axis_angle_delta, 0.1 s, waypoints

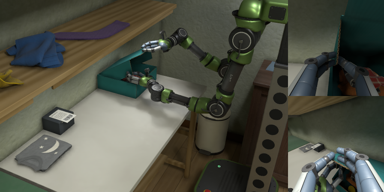R 636 74 298, 78 59 -19, 61 -80 0, 4, tips 0 -11 146, 12 10 146, -12 10 147. L 707 123 146, 99 -6 11, -6 -100 1, 0, tips 0 7 145, 12 -7 146, -12 -7 147. Base. Camera -144 1739 1040, 37 -79 -49, -90 -44 3

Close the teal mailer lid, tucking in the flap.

right position: -0.4 0.0 -1.7; rotation: -0.58 0.81 0.01 5.0; gripper: 0.4; thumb: 0.0 0.0 0.0; index: 0.0 0.1 0.0; middle: 0.0 0.1 0.0
left position: 0.0 -0.1 0.0; rotation: -0.59 0.79 0.13 0.3; thumb: 0.0 -1.4 -0.7; index: 0.0 0.8 -0.3; middle: 0.0 1.9 -1.1
base: 0.0 0.0 0.0
